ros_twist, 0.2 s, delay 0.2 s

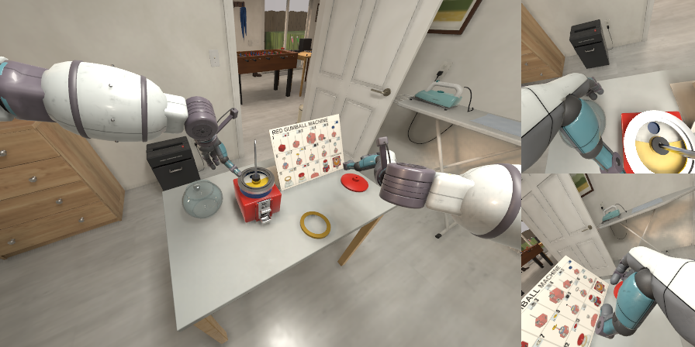R 718 -334 1003, 74 35 -57, 43 -90 0, 28, tips 24 25 133, 24 92 135, 9 55 93. L 735 131 951, -8 -39 -92, -70 -64 33, 119, tips 21 32 141, 30 -147 142, 6 -145 145. Base. Head 0 41. Camera 226 0 1378, 75 0 -66, 0 -100 0

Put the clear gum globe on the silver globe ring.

right_twist: {linear: {x: 0.000, y: 0.000, z: 0.000}, angular: {x: 0.00, y: 0.00, z: 0.00}}
right_gripper: {position: 0.028}
right_thumb: {thumb_x: 0.000, thumb_y: 0.000, thumb_z: 0.000}
right_index: {index_x: 0.000, index_y: 0.000, index_z: 0.000}
right_middle: {middle_x: 0.000, middle_y: 0.000, middle_z: 0.000}
left_twist: {linear: {x: -0.042, y: 0.136, z: -0.020}, angular: {x: -0.24, y: -0.64, z: -0.12}}
left_gripper: {position: 0.119}
left_thumb: {thumb_x: 0.001, thumb_y: -0.010, thumb_z: 0.009}
left_index: {index_x: 0.000, index_y: 0.001, index_z: 0.005}
left_middle: {middle_x: 0.000, middle_y: 0.000, middle_z: 0.000}
cmd_vel: {linear: {x: 0.000, y: 0.000}, angular: {z: 0.00}}
head: {pan: 0.00, tilt: 0.00}
